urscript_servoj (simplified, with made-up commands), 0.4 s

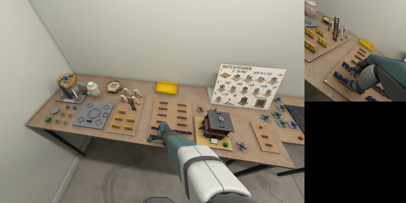R joints -96 32 114 -4 18, -20 558 62, -19 3 -98, 15 99 0, 14, tips 15 32 124, 23 61 126, 6 61 125. Torso joints 643. Base. Head 91 50. Camera -61 250 732, -1 64 -77, 100 1 0
servoj([-1.6691, 0.5539, 1.9952, -0.0776, 0.3112])
rq_move(219)
set_thumb([0.015, 0.032, 0.124])
set_index([0.023, 0.061, 0.126])
set_middle([0.006, 0.061, 0.125])
set_torso([0.643])
set_base([0.000, 0.000, 0.0000])
set_head([1.5805, 0.8740])

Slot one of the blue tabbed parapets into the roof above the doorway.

servoj([-1.6720, 0.5971, 1.9910, -0.1166, 0.3131])
set_middle([0.007, 0.061, 0.125])
set_base([0.000, 0.000, 0.0001])
set_head([1.5787, 0.8740])
